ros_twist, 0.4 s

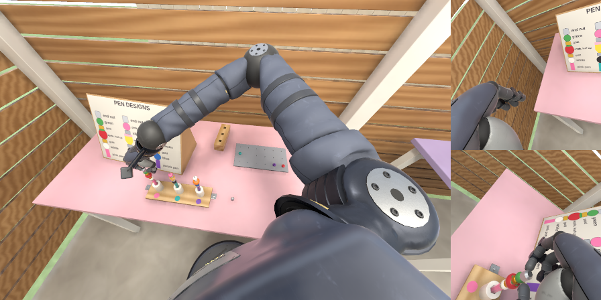R 498 37 157, 0 -1 -100, 75 66 -1, 9, tips 17 30 106, 18 64 108, 6 44 69, -10 41 61, -21 39 56. L 445 353 442, 0 0 -100, -100 0 0, 96, tips 15 12 123, 21 -106 124, 4 -106 125, -13 -107 122, -28 -104 102. Base. Head -34 52. Camera 113 -43 625, 51 -35 -79, -56 -83 0

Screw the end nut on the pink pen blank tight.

right_twist: {linear: {x: 0.003, y: 0.005, z: 0.001}, angular: {x: -0.01, y: -0.01, z: 1.09}}
right_gripper: {position: 0.009}
right_thumb: {thumb_x: 0.000, thumb_y: 0.000, thumb_z: 0.000}
right_index: {index_x: -0.003, index_y: 0.002, index_z: 0.000}
right_middle: {middle_x: 0.000, middle_y: -0.001, middle_z: 0.008}
right_ring: {ring_x: 0.000, ring_y: -0.001, ring_z: 0.006}
right_little: {little_x: -0.001, little_y: 0.000, little_z: 0.003}
left_twist: {linear: {x: 0.000, y: 0.000, z: 0.000}, angular: {x: 0.00, y: 0.00, z: 0.00}}
left_gripper: {position: 0.096}
left_thumb: {thumb_x: 0.000, thumb_y: 0.000, thumb_z: 0.000}
left_index: {index_x: 0.000, index_y: 0.000, index_z: 0.000}
left_middle: {middle_x: 0.000, middle_y: 0.000, middle_z: 0.000}
left_ring: {ring_x: 0.000, ring_y: 0.000, ring_z: 0.000}
left_little: {little_x: 0.000, little_y: 0.000, little_z: 0.000}
cmd_vel: {linear: {x: 0.000, y: 0.000}, angular: {z: 0.000}}
head: {pan: 0.00, tilt: 0.00}
